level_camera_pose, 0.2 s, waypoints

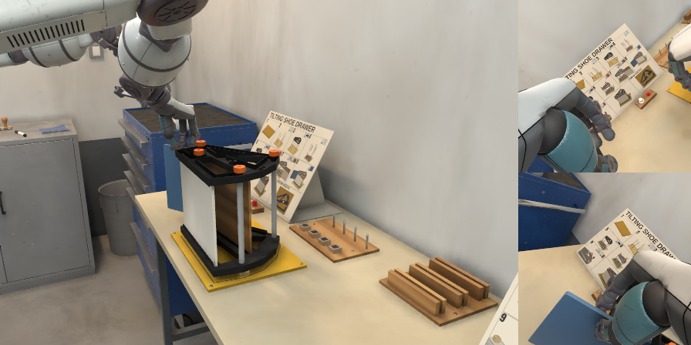R -221 318 1245, 8 100 3, 58 -7 81, 0, tips 21 47 153, 34 68 154, 8 69 154. L -346 210 1446, 0 100 0, -99 0 -17, 20, tips 21 -38 153, 34 -78 155, 9 -78 154. Base. Camera 547, 0 30 96, 100 1 0
R445579561508600503558493581000t500500500i500500500m500500500 L414553611500600500401500483020t500500500i500500500m500500500 B500500500

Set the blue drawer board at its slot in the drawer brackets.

R447579560509600503558493581000t502520493i498490496m499491495 Lt500500501
